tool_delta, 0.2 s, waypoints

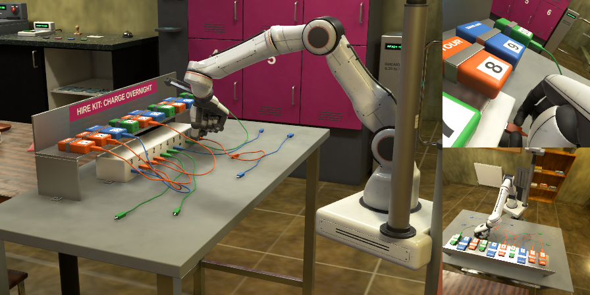R -80 557 2027, -18 98 6, 41 2 91, 2, tips 23 50 154, 26 82 157, 9 65 89, -15 61 80, -31 60 72. Base. Camera 1401, 0 28 96, 100 0 0

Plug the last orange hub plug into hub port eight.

R502499501493501501498t506525487i505476485m500500500r500500500l501500500 B500500500
